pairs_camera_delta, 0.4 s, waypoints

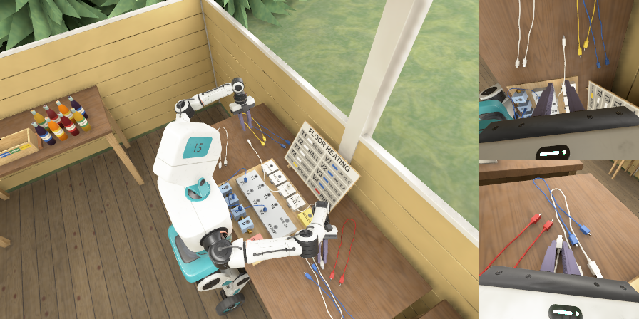R 389 478 1312, 4 99 15, -100 2 9, 15. L 42 -182 1557, 20 75 64, 88 -42 22, 30. Base. Camera 1383, -8 -59 -80

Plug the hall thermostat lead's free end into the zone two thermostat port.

R: position x=-11 y=-43 z=-41 rotation rx=+6.0 ry=-2.6 rz=+0.5 grip=-15 | L: position x=+19 y=+31 z=+43 rotation rx=+21.4 ry=-8.2 rz=+5.5 grip=-3 | base forward=+0 left=+0 turn_left=+0.0
